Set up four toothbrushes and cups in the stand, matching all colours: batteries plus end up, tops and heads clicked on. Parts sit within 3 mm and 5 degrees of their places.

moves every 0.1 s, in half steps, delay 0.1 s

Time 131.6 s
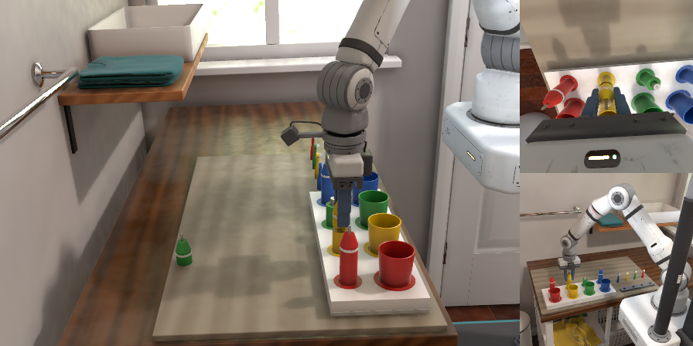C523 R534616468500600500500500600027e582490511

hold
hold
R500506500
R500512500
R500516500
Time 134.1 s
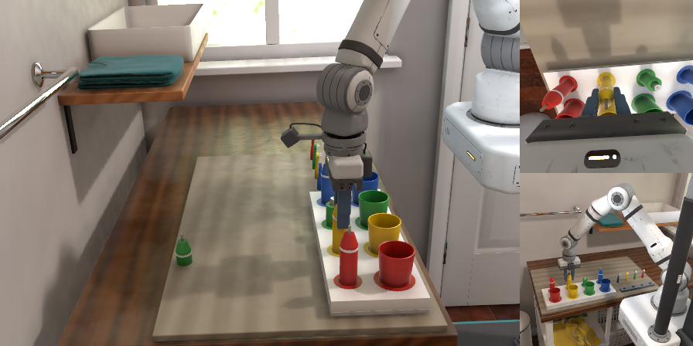C523 R534617468500600500500500600027e582491511

R500508500
hold
hold
hold
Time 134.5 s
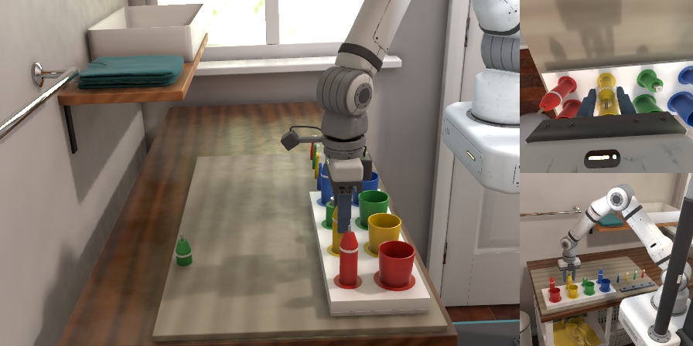C523 R534618468500600500500500600042e582491510

hold
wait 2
R500484500
R500466500
R496440502
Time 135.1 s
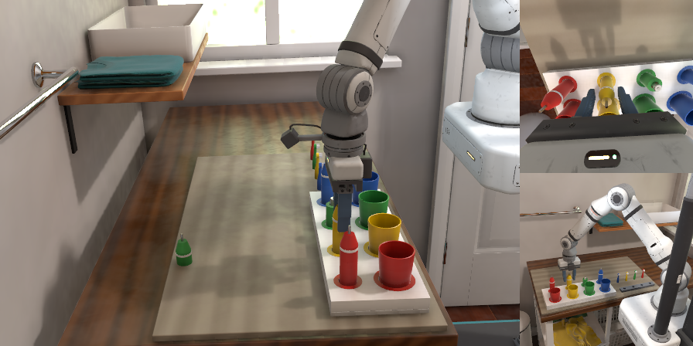C523 R533616468500600500500500600042e582491511

R490424502
R475436502501500502500
R460462504501500502503
R437494506502500504500
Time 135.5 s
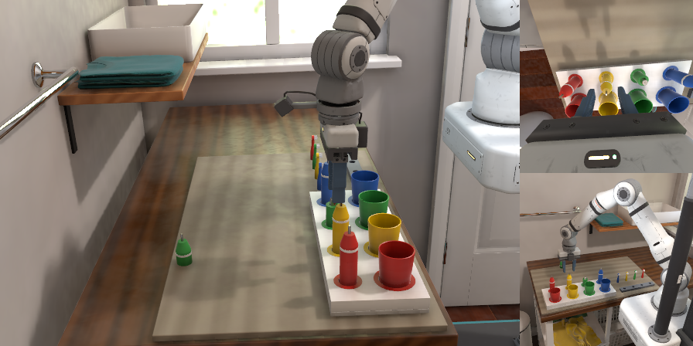C523 R529603469499600500500500600042e585485515

R414512508501500506500
R399522510500500509500
R395526509500500509500
R393526510500500509500
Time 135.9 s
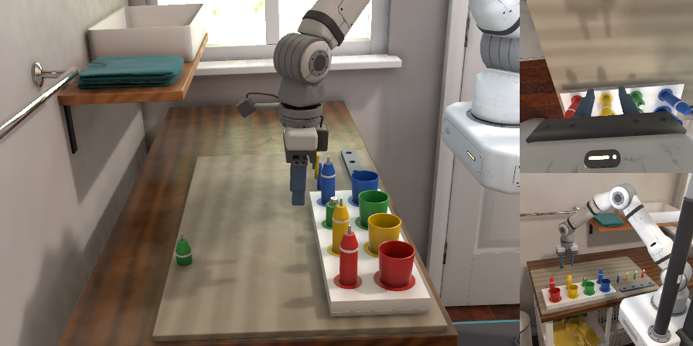C523 R512606470495600500500500600045e578491515

R391526511500500509500
R391526511500500509500
R391526511500500509500
R392526508500500509500
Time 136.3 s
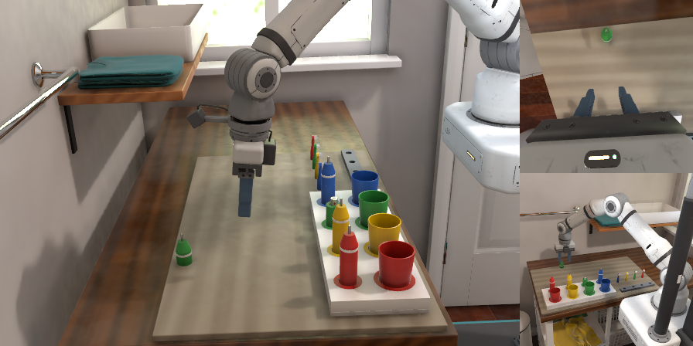C523 R487612473489599500500500600045e563507514

R395526509500500509500
R407524508501500508500
R424522507501500506500
R451520504500500504500
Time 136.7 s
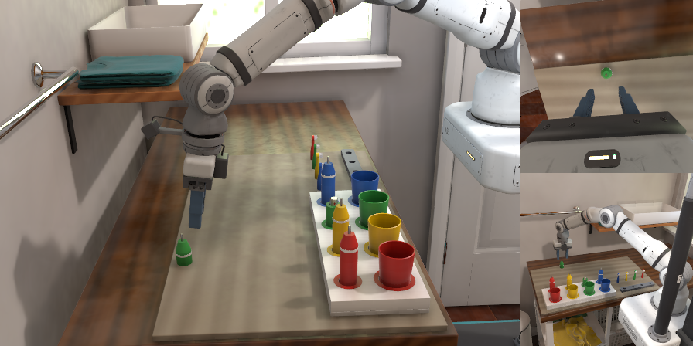C523 R467617474484599500500500600045e553524514

R477518502
R493512499
hold
hold
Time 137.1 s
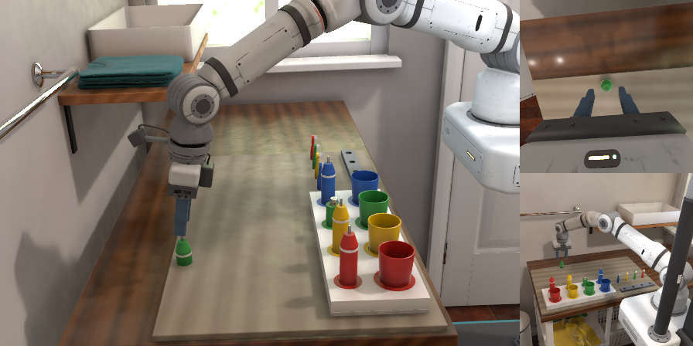C523 R464620475483599500500500600045e551529514

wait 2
R500514500
R500534500
R500558500
R500566500
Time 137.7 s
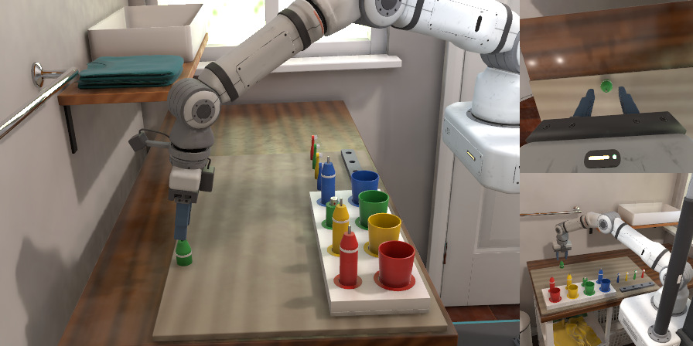C523 R464625475483599500500500600045e550532514

R500556500
R500536500501500502460
R500516500499500503460
R502506499498500501460
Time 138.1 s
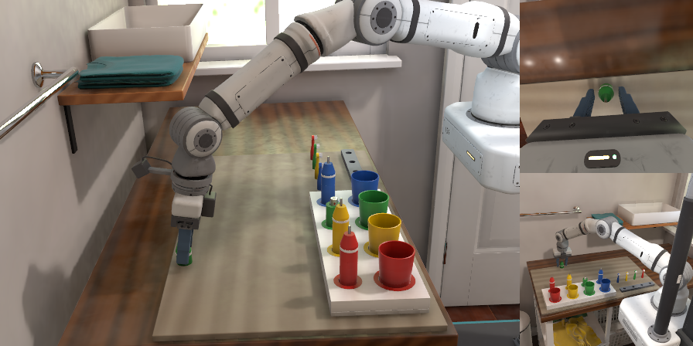C523 R464635475483598500500500600041e549537513

R501500502500500500463
hold
hold
hold
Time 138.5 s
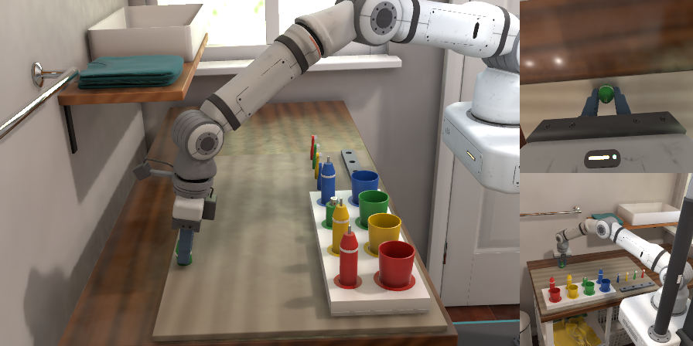C523 R464635475482598500500500600026e549537513

hold
R510490502
R524478505
R554462513
R582458523
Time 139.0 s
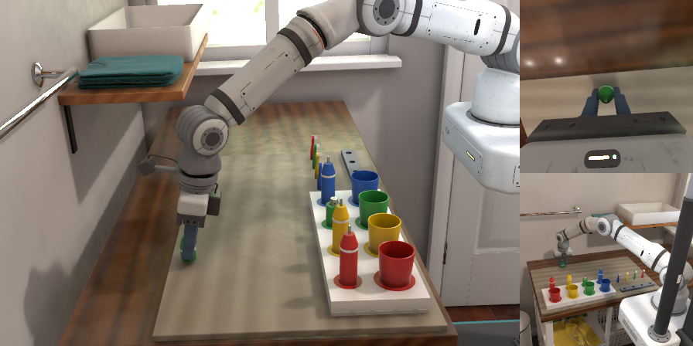C523 R469632476482598500500500600026e552528514

R601456525
R606458527
R607458529
R607458529
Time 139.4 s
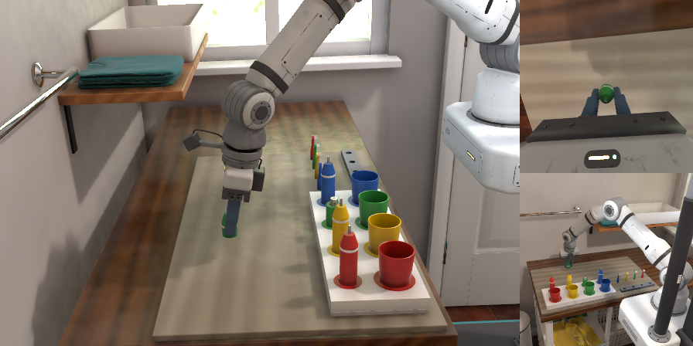C523 R490623482482598500500500600026e563505517

R608458527
R608458527
R609458528
R606460527
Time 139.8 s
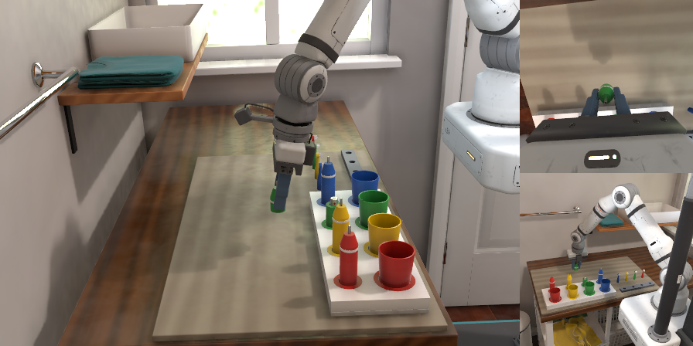C523 R513614487482598500500500600026e578488521

R594470524
R579482520
R552498514
R525510507
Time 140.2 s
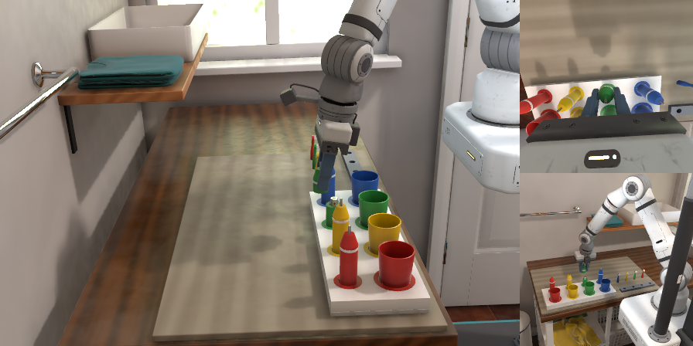C523 R529610492482598500500500600026e588479525

R507512501
hold
hold
hold
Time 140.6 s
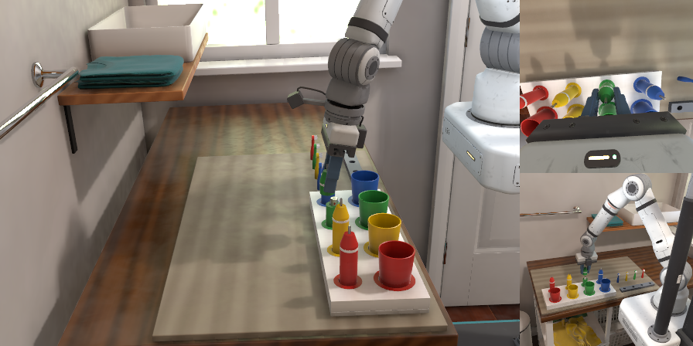C523 R530611492482598500500500600026e588480524

hold
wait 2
R507500501
R512504501
R515506500
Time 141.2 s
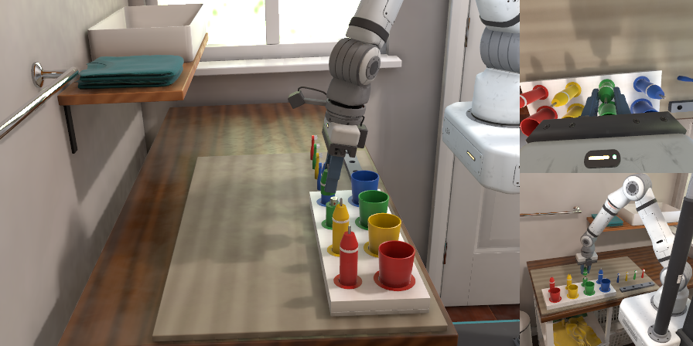C523 R531612492482598500500500600026e588479524

R513506499
R509508500
R504510500
R500514500
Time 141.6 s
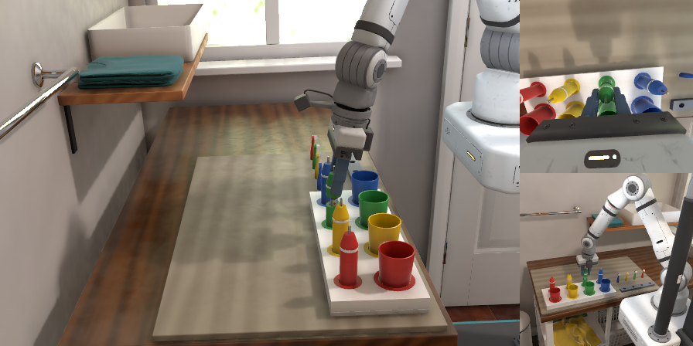C523 R533613492482598500500500600026e588479524

R500516500
R500512500
hold
hold
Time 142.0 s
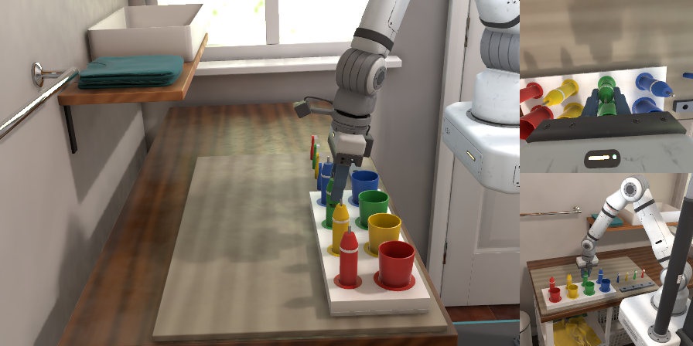C523 R533616492482598500500500600026e587481523

hold
R500506500
R500512500
R500516500
R500516500
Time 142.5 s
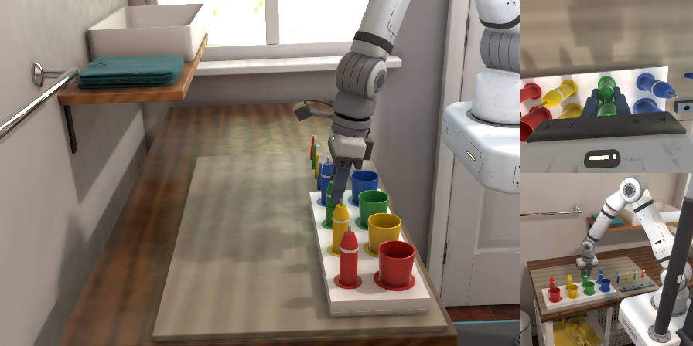C523 R533617492482598500500500600026e586482522

R500520500
R500526500
hold
R500522500
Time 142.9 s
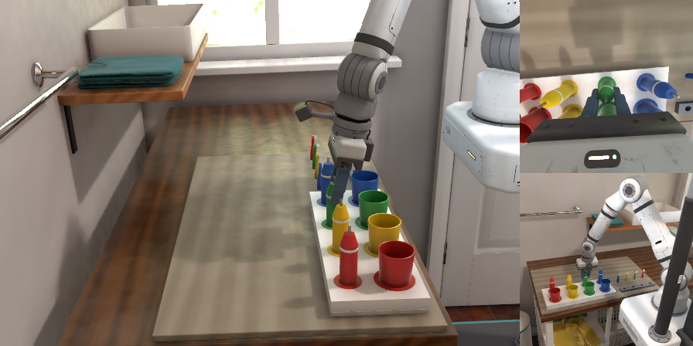C523 R533618492481598500500500600026e585482521

R500508500
R501494502
R501490502499498498500
hold
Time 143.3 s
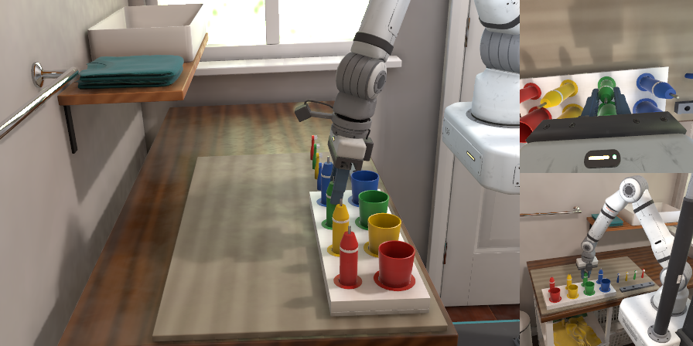C523 R533617492482598500500500600026e586481522

R500496500
hold
hold
hold
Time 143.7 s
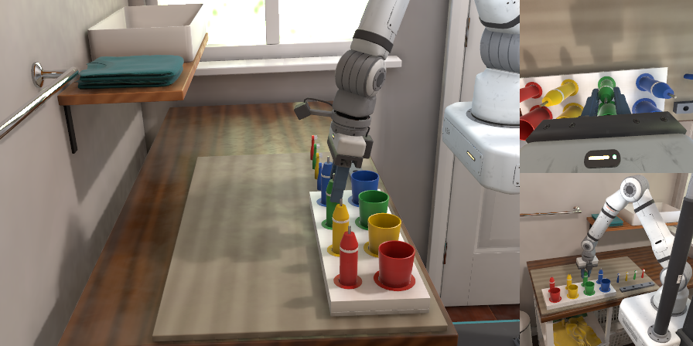C523 R533616492482598500500500600026e586481523

R500504500
R500508500500500500515
R500508500
hold
hold
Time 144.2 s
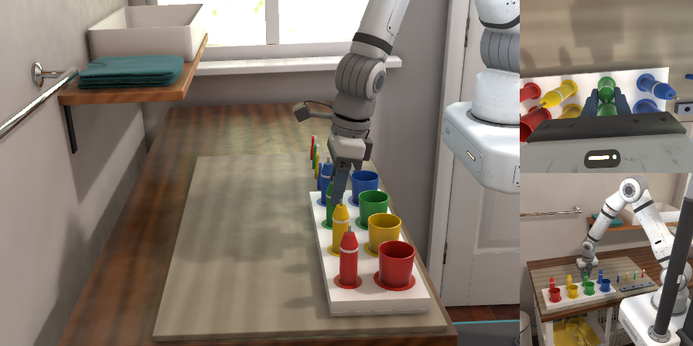C523 R533618492482598500500500600037e585482522

hold
hold
R500482500
R501462502
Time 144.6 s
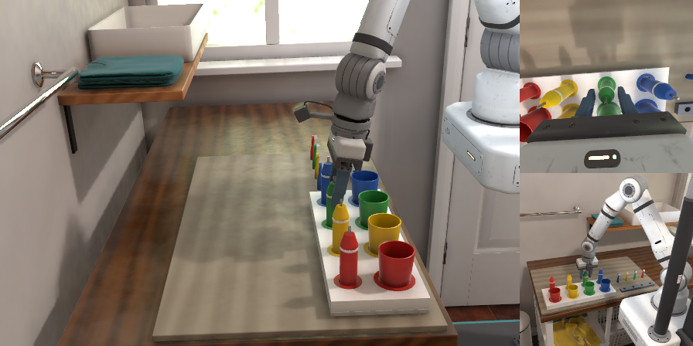C523 R533617492483598500500500600041e586481522

R502430504
R501408506
R500404511
R501418522501500497489
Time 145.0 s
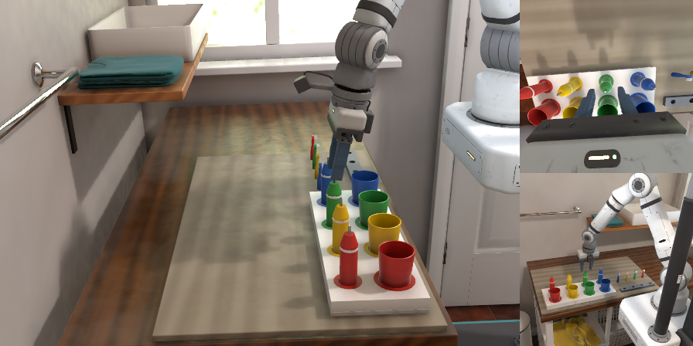C523 R533600493482598500500500600041e596474530

R501452537
R499484553500502496500
R500510579500502496500
R500522598500500496500
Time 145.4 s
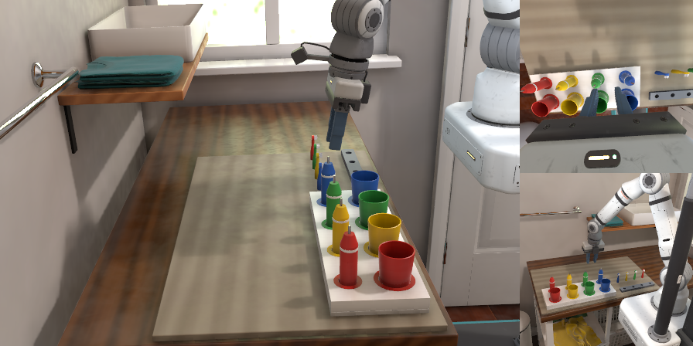C523 R533594504485599500500500600030e599470537

R501528611500500496500
R501528611502500495500
R498528610502500495500
R501528611501500493500
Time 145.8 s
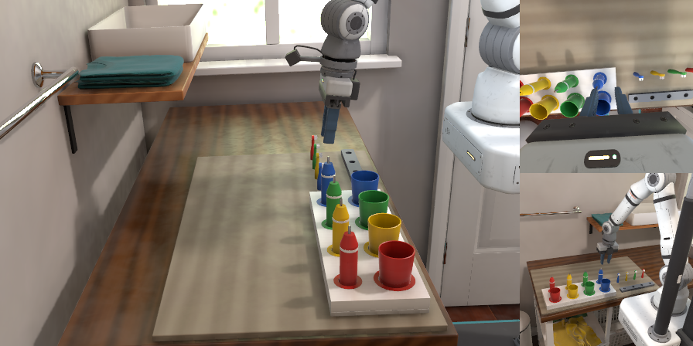C523 R533600527489599500500500600030e597470545

R499526612
R501526611500500496500
R501526611502500495500
R499528612502500495500
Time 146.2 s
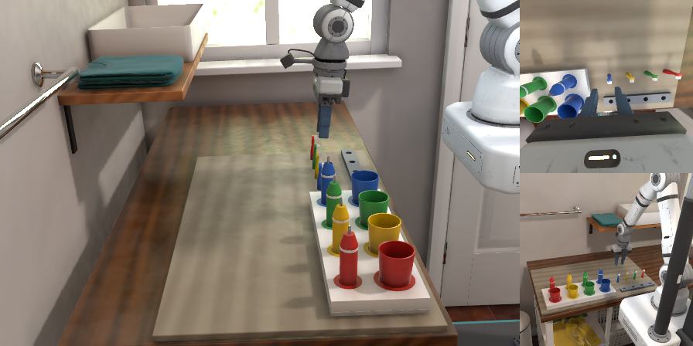C523 R533606550493600499500501600030e592471554

R499528612502500495500
R499526612502500495500
R499526612501500493500
R500526609
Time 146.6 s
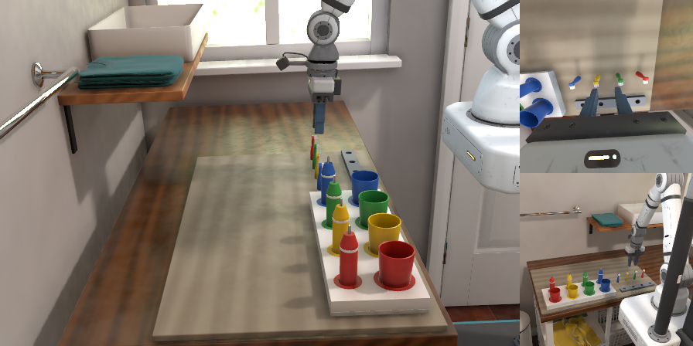C523 R533611573497600499500501600030e586475566

R500526598502500495500
R499524581
R499522551501500497500
R501520526
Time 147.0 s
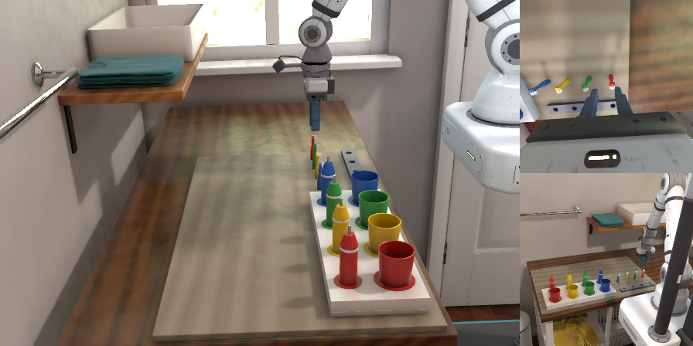C523 R533617590500600499500501600030e581479575

R500512509
hold
hold
hold
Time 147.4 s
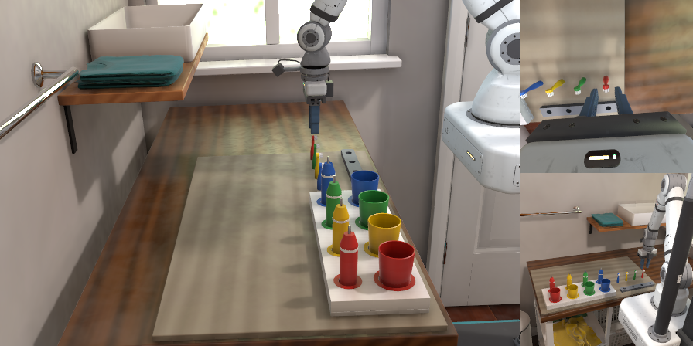C523 R533618591500600500500500600030e580480576

hold
R500518500
R500538500
R500560500
R497570499
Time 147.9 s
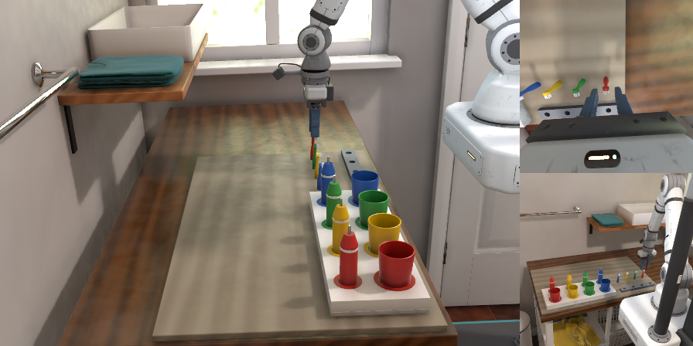C523 R533622591500600500500500600030e577482577

R500560500
R500540500500500500470
R502518499
R502508499
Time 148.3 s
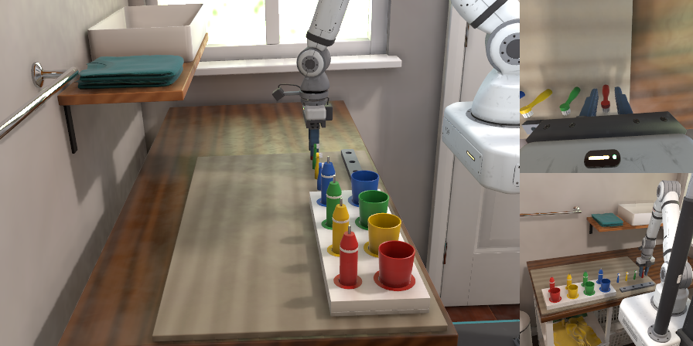C523 R533634591500600500500500600027e569490580

hold
hold
hold
R500500500
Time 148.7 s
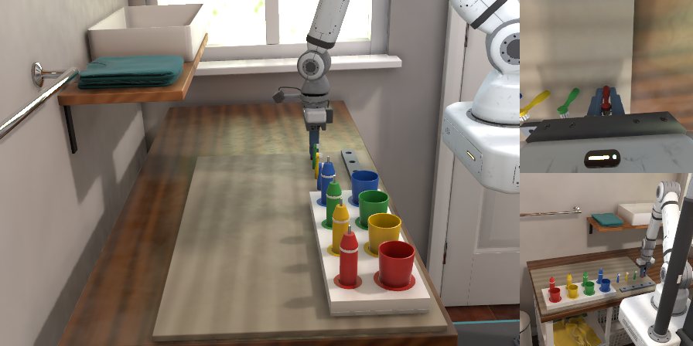C523 R533635591500600500500500600013e569490580

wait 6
R500484500
R499464498
R500432491
R501410482
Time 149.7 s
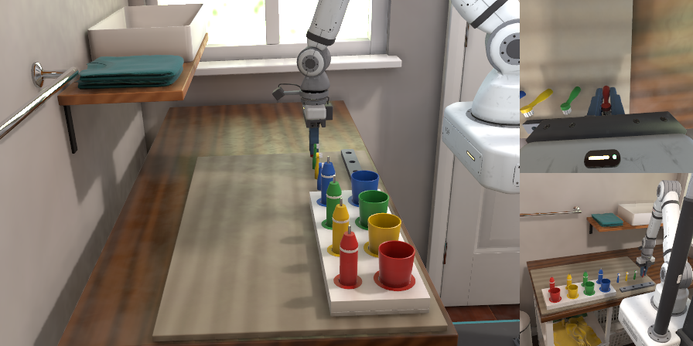C523 R533630591500600500500500600013e573486578

R501406462
R498416442
R497434420
R499448404
